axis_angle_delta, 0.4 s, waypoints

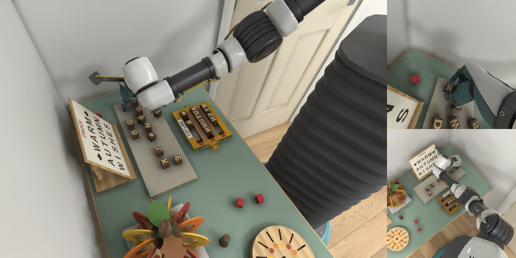R 431 -596 38, 15 -8 -98, -49 -87 0, 15, tips 15 26 124, 15 68 126, 6 44 74, -10 40 66, -21 39 60. Base. Camera 707 -90 597, -50 -38 -78, -68 73 8

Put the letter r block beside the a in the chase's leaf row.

position: 0.0 0.1 -0.2; rotation: -0.68 -0.62 0.39 0.1; gripper: 1.5; thumb: 0.0 0.0 0.0; index: 0.0 0.0 0.0; middle: 0.0 0.0 0.0; little: 0.0 0.0 0.0
base: 0.0 0.0 0.0
